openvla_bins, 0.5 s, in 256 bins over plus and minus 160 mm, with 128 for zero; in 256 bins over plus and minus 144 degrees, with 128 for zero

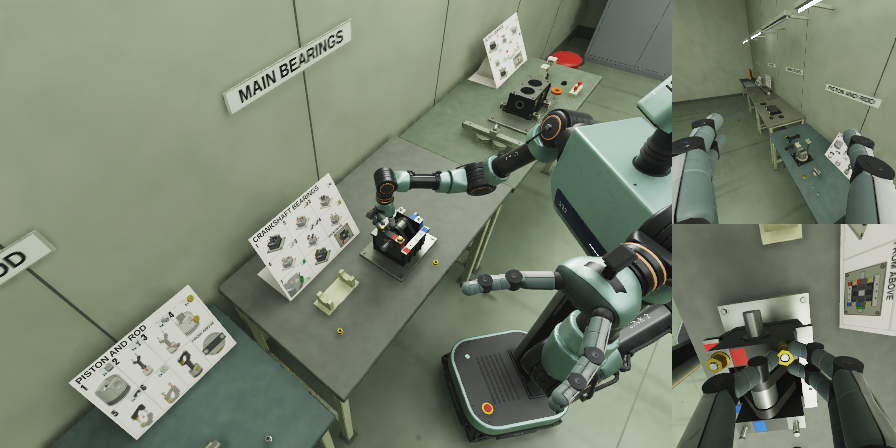R 177 8 1470, 6 64 77, -69 -52 49, 8, tips 0 -13 145, 12 13 146, -12 11 145. L 203 128 445, -89 45 -8, -39 -65 65, 126, tips 0 75 145, 12 -74 147, -12 -74 147. Base. Camera 1315, -7 -64 -77

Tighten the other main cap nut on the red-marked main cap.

128 128 128 131 164 171 0 128 126 129 128 130 128 128 130 128 128 128 128 128 128 128 255 128 128 128 128 128 128 128 128 128 128 128 128
